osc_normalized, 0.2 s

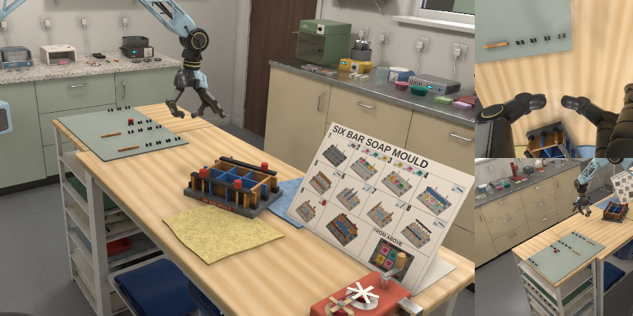R 778 -209 145, -7 2 -100, 87 -49 -8, 24, tips 0 -25 158, 30 124 157, 0 23 161, -30 124 157. Camera -442 -1201 681, 77 49 -40, 55 -83 5

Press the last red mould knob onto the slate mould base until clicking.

[0.076, 0.350, -0.004, -0.014, -0.016, -0.002, 0.68, 0.000, 0.000, 0.000, 0.000, 0.000, 0.000, 0.000, 0.000, 0.000, 0.000, 0.000, 0.000]
